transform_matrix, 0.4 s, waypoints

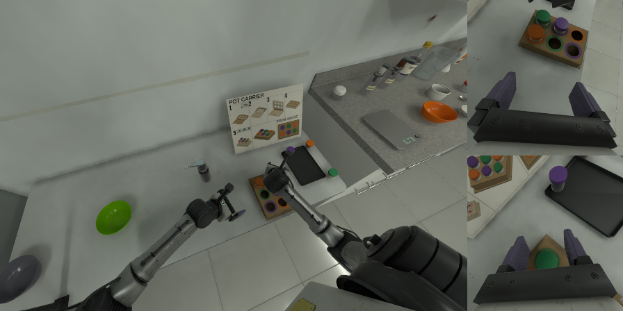R 380 -424 91, 37 -61 -70, -86 -51 0, 62. L 370 -162 110, -8 -76 -64, -99 10 0, 94. Base. Camera 215 -41 787, 42 -32 -85, -61 -79 0
right matrix: 0.354 -0.860 0.368 0.380 -0.602 -0.510 -0.614 -0.424 0.716 -0.004 -0.698 0.091; gripper: 0.062
left matrix: -0.063 -0.995 -0.080 0.370 -0.641 0.102 -0.761 -0.162 0.765 0.004 -0.644 0.110; gripper: 0.094
base: 0.000 0.000 0.000

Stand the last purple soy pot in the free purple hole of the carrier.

right matrix: 0.482 -0.714 0.507 0.417 -0.489 -0.700 -0.520 -0.590 0.727 0.003 -0.687 0.096
left matrix: -0.063 -0.995 -0.080 0.370 -0.640 0.102 -0.761 -0.164 0.766 0.004 -0.643 0.110
